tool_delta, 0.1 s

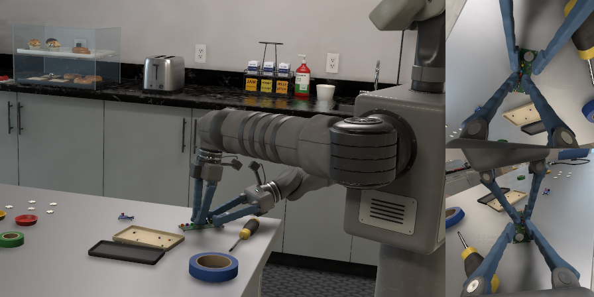R 8 590 1723, -86 32 -40, -42 0 91, 24. L -36 591 1711, -13 99 -6, 41 0 -91, 8. Camera 615, 1 22 97, 100 -5 0

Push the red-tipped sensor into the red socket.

R493500502500499500500 L499499501500500500498
